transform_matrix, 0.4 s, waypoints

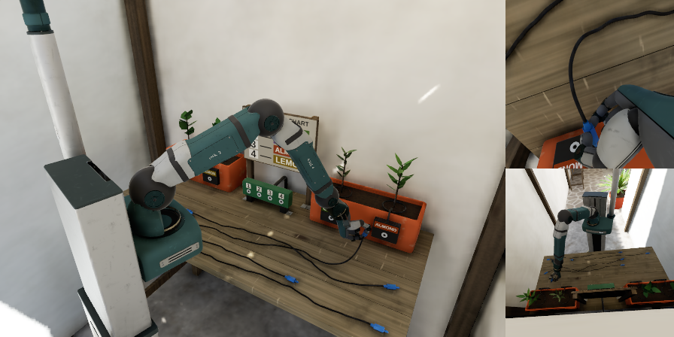R 679 -277 91, 73 -61 -31, -2 43 -90, 3, tips 18 34 106, 18 58 108, 6 45 63. Base. Camera -237 -739 847, 58 67 -46, 75 -66 -1
matrix: -0.683 -0.019 0.730 0.679 -0.664 0.433 -0.610 -0.277 -0.305 -0.901 -0.309 0.091; gripper: 0.003; thumb: 0.018 0.034 0.106; index: 0.018 0.058 0.108; middle: 0.006 0.045 0.063
base: 0.000 0.000 0.000

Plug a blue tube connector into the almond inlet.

matrix: -0.661 -0.047 0.749 0.699 -0.692 0.426 -0.583 -0.269 -0.292 -0.904 -0.313 0.077; gripper: 0.000; thumb: 0.019 0.043 0.101; index: 0.020 0.048 0.102; middle: 0.006 0.045 0.062
